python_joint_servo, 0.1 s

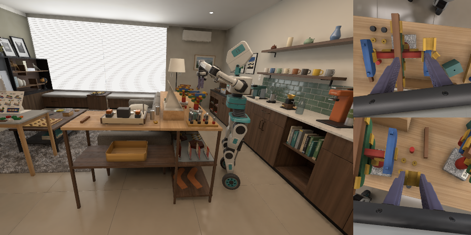R joints 93 51 -65 112 -92 95 36, 489 -194 269, 36 17 -92, 40 -92 -1, 33. L joints 115 12 -88 75 -64 102 -82, 449 17 311, -5 -4 -100, -52 85 -1, 58. Torso joints 406. Base. Camera 368 1852 517, 18 -93 -31, -98 -20 5
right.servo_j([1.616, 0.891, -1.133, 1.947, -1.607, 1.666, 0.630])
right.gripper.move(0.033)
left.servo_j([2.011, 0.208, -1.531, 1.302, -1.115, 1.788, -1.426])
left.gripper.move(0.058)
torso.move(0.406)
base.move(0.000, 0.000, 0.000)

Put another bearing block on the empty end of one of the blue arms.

right.servo_j([1.642, 0.746, -1.164, 1.802, -1.663, 1.665, 0.622])
right.gripper.move(0.021)
left.servo_j([2.010, 0.380, -1.543, 1.370, -1.069, 1.809, -1.408])
